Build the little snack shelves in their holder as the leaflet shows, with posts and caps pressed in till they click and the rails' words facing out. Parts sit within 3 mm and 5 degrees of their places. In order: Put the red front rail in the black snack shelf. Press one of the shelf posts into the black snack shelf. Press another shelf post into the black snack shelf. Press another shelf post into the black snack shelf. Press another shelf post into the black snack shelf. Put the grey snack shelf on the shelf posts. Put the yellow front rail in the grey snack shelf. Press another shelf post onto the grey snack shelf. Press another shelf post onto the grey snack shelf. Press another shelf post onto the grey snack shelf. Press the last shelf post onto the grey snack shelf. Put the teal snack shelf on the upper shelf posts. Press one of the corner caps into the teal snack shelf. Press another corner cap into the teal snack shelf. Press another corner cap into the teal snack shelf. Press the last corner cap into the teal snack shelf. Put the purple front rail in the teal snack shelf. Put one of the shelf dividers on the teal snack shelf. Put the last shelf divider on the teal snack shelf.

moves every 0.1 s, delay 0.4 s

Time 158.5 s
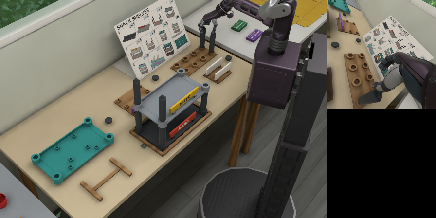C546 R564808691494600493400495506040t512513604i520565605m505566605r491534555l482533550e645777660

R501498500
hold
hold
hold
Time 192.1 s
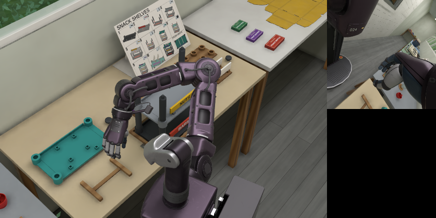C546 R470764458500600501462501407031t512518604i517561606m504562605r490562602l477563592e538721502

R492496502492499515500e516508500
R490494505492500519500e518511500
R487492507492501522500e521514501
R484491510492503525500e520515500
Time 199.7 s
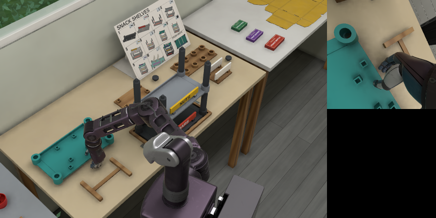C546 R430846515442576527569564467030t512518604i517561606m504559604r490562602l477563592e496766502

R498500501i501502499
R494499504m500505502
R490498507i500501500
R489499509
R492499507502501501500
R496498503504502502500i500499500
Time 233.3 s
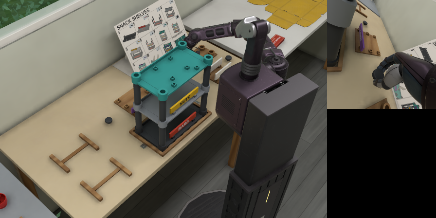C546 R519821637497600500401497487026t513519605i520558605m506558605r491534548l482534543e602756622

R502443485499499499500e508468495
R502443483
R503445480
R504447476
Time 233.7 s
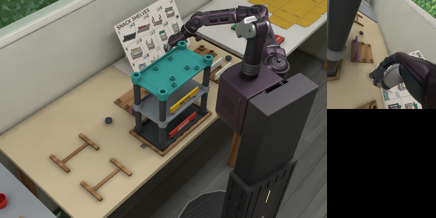C546 R519798634497600500401497487026t513519605i520558605m506558605r491534548l482534543e606742621

R505449471e510470490
R506452466500499500500
R508457462
R509466463499499499500
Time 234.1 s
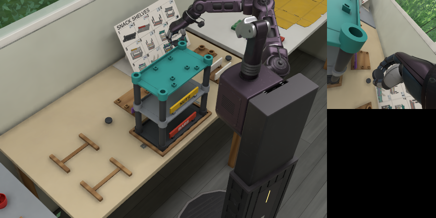C546 R521777627497600500401497486026t513519605i520558605m506558605r491534548l482534543e609730619

R509476466499499499500
R507488474
R504499484e505494496
R501504492
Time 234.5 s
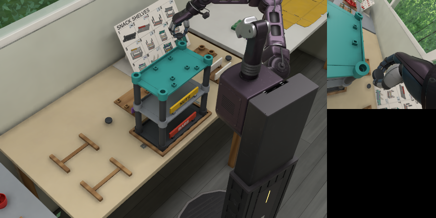C546 R524760614497600500401497485026t513519605i520558605m506558605r491534548l482534543e614720615

R500505496
R499503498
hold
hold
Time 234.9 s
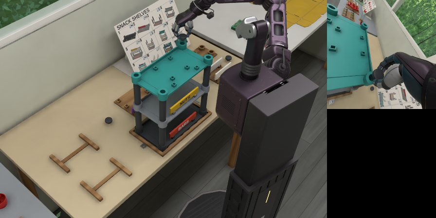C546 R526758607498600499401498485026t513519605i520558605m506558605r491534548l482534543e616717613

hold
hold
hold
R499503499
R499506499
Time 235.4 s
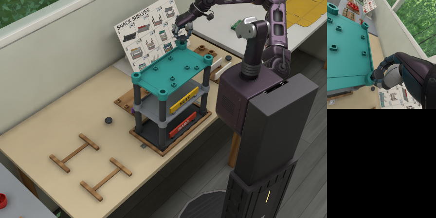C546 R526758606498600499401498485026t513519605i520558605m506558605r491534548l482534543e616717613

R499507499
R500506499
R500506499
R500505499
Rt500516496m499493498r500501499l500501499
R499501499
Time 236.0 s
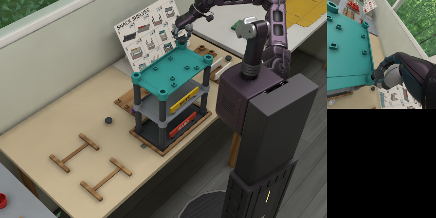C546 R526761607498600499401498485026t513519605i520558605m506558605r491534548l482534543e616718613

hold
hold
hold
R499504498t501523493i499488497m500489496r500501500
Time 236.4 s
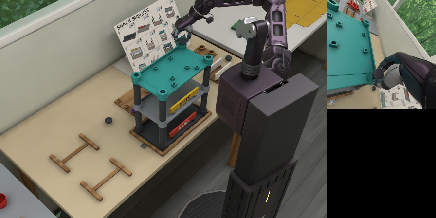C546 R526762607498600499401498485026t513519605i520558605m505558605r491535547l482535543e616719614

R499508498501500499500t502529489i499485495m500486494
R499511499501500498500
R499511499501500497500t503530488i498485495m500485494
Rt504530489i497486496m500486495
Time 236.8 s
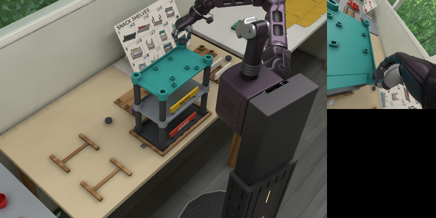C546 R526763607498600499401498485026t512519605i520558605m505558605r491535547l482535543e615719614

hold
R501504500499500500500
R501499500499500502500
R501496500
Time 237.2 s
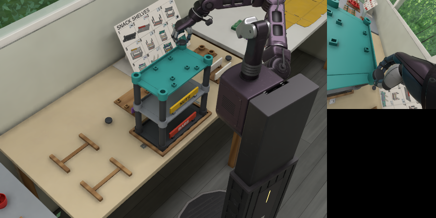C546 R525764606499600500401499485025t511519604i521556605m505556604r492536547l482535543e614719614

R500496499i497484495m499484494
R499496499
hold
hold
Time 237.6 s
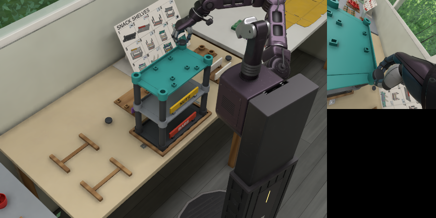C546 R526764607497600499401497485025t511520604i521557605m505557605r492536547l482535543e616720614

hold
R500501499t502528490i499486496m501486494
R500503499t501520494i499490497m501490496
Rt500507499i499497499m500496499
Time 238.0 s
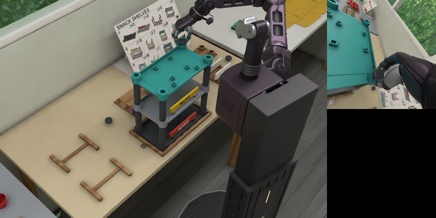C546 R526763607498600499401497485025t512520604i520557605m504556605r492536547l482535543e616719614

Rt500499500i499501500m499501500
Rt500497500i499503500m499503500
Rt500496500i500505500m499505500
Rt500492500i500509500m500509500r500499504l500499503
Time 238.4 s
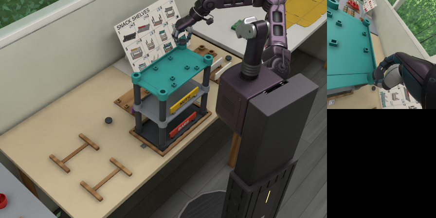C546 R526764607497600499401497485026t512519605i520557605m505557605r492536547l482535543e616720614

Rt501495500i500506500m501506500r500499503
Rt501498500i500503500r500498506l500498505
Rr500500503l500500503
R499499498t500501500r500500503
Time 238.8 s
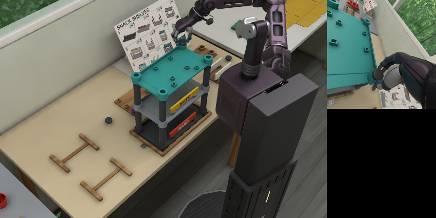C546 R526764607497600499401497485036t512514605i520563605m504563606r492536548l482535543e616720614

Rt500508500i500494500m501494500r500500503l501500503e500497499
Rt500513500i500488500m501488500
Rt500512500i500488500m500488500
Rt500503499i500499499m500499499
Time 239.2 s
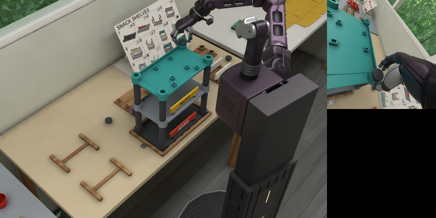C546 R526764607497600499401497485042t513512605i520566605m505566605r492535553l481534548e616720614

Rt501509497i499499499m499499498r500500498l500500498
Rt502515495i499496498m500496497
Rr500500497
Rt501514497i499492499m500493498l501500498
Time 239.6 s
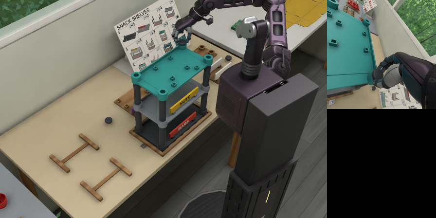C546 R526764607497600499401497485028t512518605i520558606m505558606r492534555l482533550e616719614

Rr500500498
Rr500500498l501500498
Rr500500498l500500498
hold
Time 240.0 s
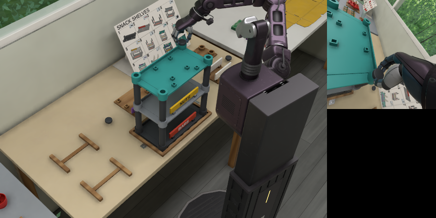C546 R526764607497600499401497485026t513521604i520560605m505559605r492534553l482533548e616719614

R500497499r500500498l500500498
R500493499
R499490499
R499490498t500514496r500501498l500501499
R499492498
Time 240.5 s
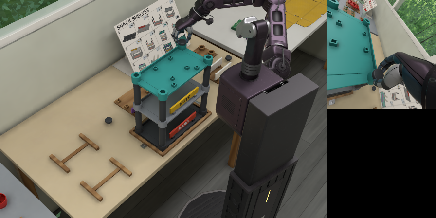C546 R526763607498600499401497485026t513520604i519559606m505558605r492534550l482533545e616719614

R500495499
R500497499
hold
hold
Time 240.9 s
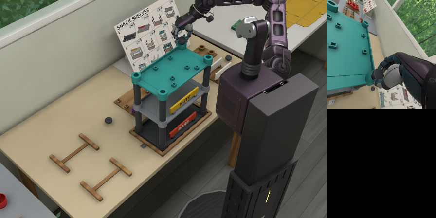C546 R526760607497600499401497485026t512520604i519559606m505558605r492535548l482534544e616718613

hold
R499499499
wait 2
Ri500493498r499501499l500501499
R500500498
hold
